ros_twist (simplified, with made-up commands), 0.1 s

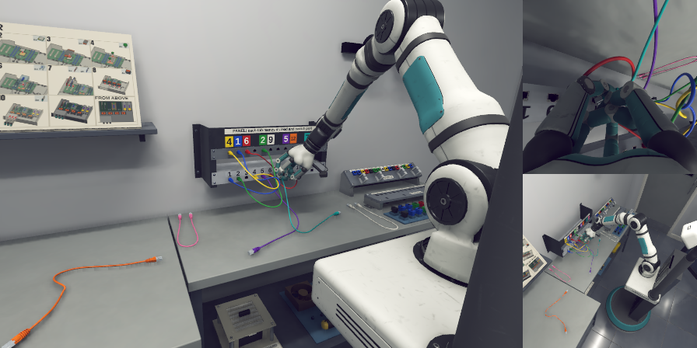R 712 -36 1015, 42 43 -80, 12 85 52, 9, tips 0 -1 138, -14 5 115, 6 14 140, -8 20 142, 21 7 90. Base. Camera -144 447 1308, 87 -40 -27, -41 -91 2

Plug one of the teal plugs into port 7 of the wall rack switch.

twist: {linear: {x: 0.023, y: 0.006, z: 0.002}, angular: {x: 0.00, y: 0.00, z: 0.00}}
gripper: {position: 0.000}
thumb: {thumb_x: 0.000, thumb_y: 0.000, thumb_z: 0.000}
index: {index_x: 0.000, index_y: 0.000, index_z: 0.000}
middle: {middle_x: 0.000, middle_y: 0.000, middle_z: 0.000}
ring: {ring_x: 0.000, ring_y: 0.000, ring_z: 0.000}
little: {little_x: 0.000, little_y: 0.000, little_z: 0.000}
cmd_vel: {linear: {x: 0.000, y: 0.000}, angular: {z: 0.00}}
